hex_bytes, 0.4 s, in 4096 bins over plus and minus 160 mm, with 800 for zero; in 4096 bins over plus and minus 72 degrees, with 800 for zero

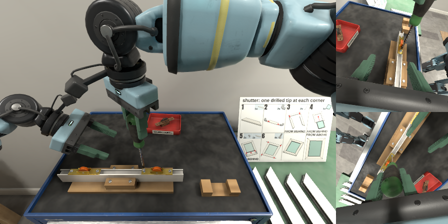R -73 246 253, 0 100 -1, -72 1 69, 34. L -172 338 286, 82 57 1, -1 2 -100, 70. Base. Head 0 38. Camera 481, 0 61 79, 100 0 0

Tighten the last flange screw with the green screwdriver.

8007FC7FC80B80224EFCB8008008008008008005D7800800800800800
